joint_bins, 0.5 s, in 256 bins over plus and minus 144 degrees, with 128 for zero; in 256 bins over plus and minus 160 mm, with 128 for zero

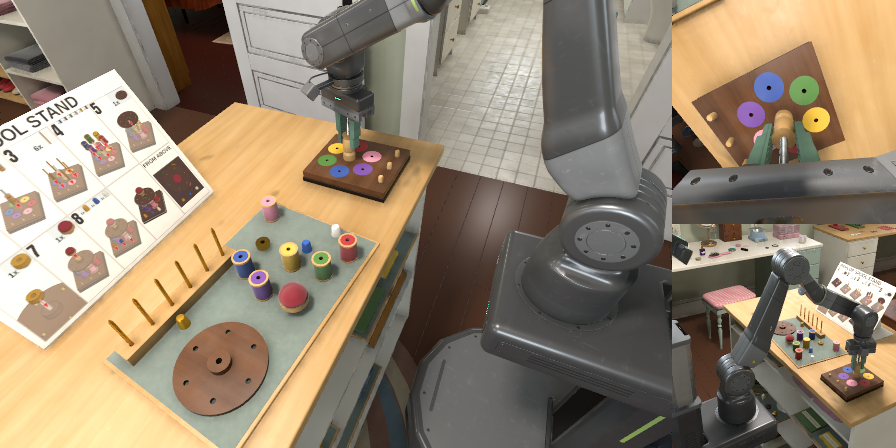R joints 9 35 84 -1 61 -77, 530 -152 80, 0 0 -100, 93 -37 0, 26. Torso joints 417. Base. Camera 225 498 541, 34 -62 -71, -90 -42 -6

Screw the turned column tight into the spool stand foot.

128 128 128 128 128 181 48 128 128 128 128
